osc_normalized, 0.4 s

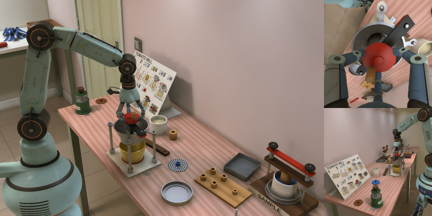R 23 -405 240, 1 0 -100, 62 -79 1, 70, tips 0 -41 146, 39 22 146, -37 22 146. Base. Camera -1334 -411 1043, 87 -9 -49, -10 -99 0

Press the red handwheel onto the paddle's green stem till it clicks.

[0.000, -0.002, -0.017, 0.000, 0.000, 0.000, 0.22, 0.000, 0.000, 0.000, 0.000, 0.000, 0.000, 0.000, 0.000, 0.000, 0.000, 0.000, 0.000]
